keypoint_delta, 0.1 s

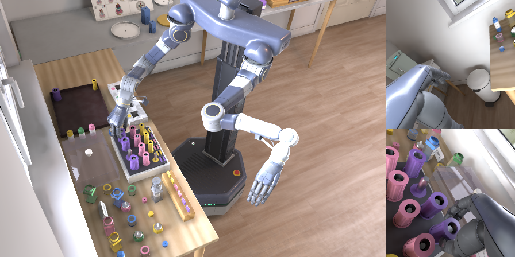R -249 1333 1165, 1 100 0, -46 0 -89, 31, tips 15 24 124, 24 70 125, 6 70 125, -10 43 56, -22 42 51. L 323 1200 782, -11 98 -17, 55 20 81, 96, tips 15 12 123, 21 -106 124, 4 -106 125, -13 -107 122, -28 -104 102. Base. Camera 1442, 5 74 67, 100 -7 0

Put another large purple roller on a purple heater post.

R500501500503500504499500496t499498500i500503500m500502500r500499500l501499501 L500500500500500499500500499 B500500500
